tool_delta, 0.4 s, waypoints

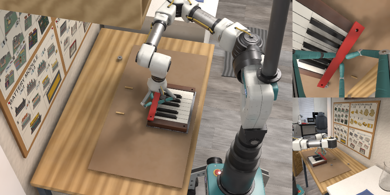R 16 1465 1179, -10 99 7, -97 -12 23, 30, tips 0 -24 166, 16 12 166, -16 12 165. Base. Camera 1513, -1 77 64, 100 1 0

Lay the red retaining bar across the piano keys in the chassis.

R500499510500500500486t500506498i498496498m502496498 B500500500
